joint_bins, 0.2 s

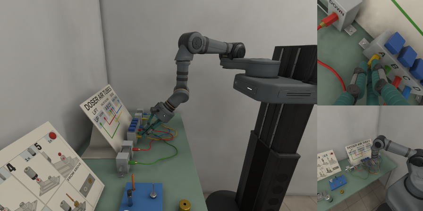R joints 46 -75 75 105 36 -47 108, 638 57 51, 65 5 -76, 76 -4 65, 10. Torso joints 967. Base. Camera 541 780 477, 2 -94 -34, -100 -2 1

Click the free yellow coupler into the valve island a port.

135 116 126 139 129 118 138 0 128 128 128 128
